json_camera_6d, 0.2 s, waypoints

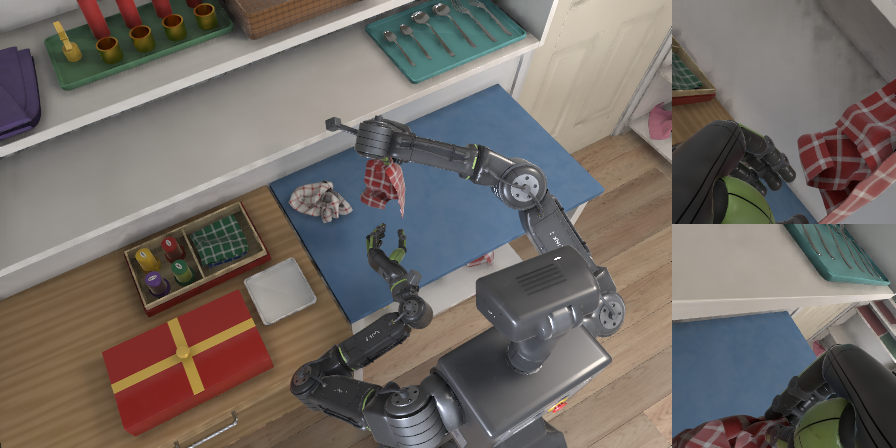R 122 -154 1272, 7 49 87, 47 -79 40, 0, tips 14 37 125, 22 50 126, 4 50 126, -13 47 122, -27 49 110. L 137 19 1374, 29 -77 57, 96 22 -19, 29, tips 15 -25 124, 22 -69 125, 4 -69 125, -13 -69 122, -28 -71 110. Base. Camera 2206, -4 -54 -84
{"right": {"position": [0.122, -0.154, 1.272], "rotation": [-0.881, -0.380, 0.283, 0.468, -0.787, 0.402], "gripper": 0.000, "thumb": [0.014, 0.037, 0.125], "index": [0.022, 0.050, 0.126], "middle": [0.004, 0.050, 0.126], "ring": [-0.013, 0.047, 0.122], "little": [-0.027, 0.049, 0.110]}, "left": {"position": [0.137, 0.019, 1.374], "rotation": [-0.021, -0.604, -0.797, 0.957, 0.219, -0.191], "gripper": 0.029, "thumb": [0.015, -0.025, 0.124], "index": [0.022, -0.069, 0.125], "middle": [0.004, -0.069, 0.125], "ring": [-0.013, -0.069, 0.122], "little": [-0.028, -0.071, 0.110]}, "base": [0.000, 0.000, 0.000]}

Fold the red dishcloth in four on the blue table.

{"right": {"position": [0.122, -0.154, 1.272], "rotation": [-0.881, -0.379, 0.283, 0.468, -0.787, 0.402], "gripper": 0.000, "thumb": [0.016, 0.054, 0.120], "index": [0.020, 0.041, 0.122], "middle": [0.004, 0.046, 0.124], "ring": [-0.013, 0.047, 0.122], "little": [-0.027, 0.049, 0.110]}, "left": {"position": [0.147, 0.009, 1.384], "rotation": [-0.028, -0.589, -0.807, 0.961, 0.207, -0.185], "gripper": 0.029, "thumb": [0.015, -0.024, 0.124], "index": [0.022, -0.069, 0.125], "middle": [0.004, -0.068, 0.125], "ring": [-0.013, -0.069, 0.122], "little": [-0.027, -0.070, 0.110]}, "base": [0.000, 0.000, 0.000]}
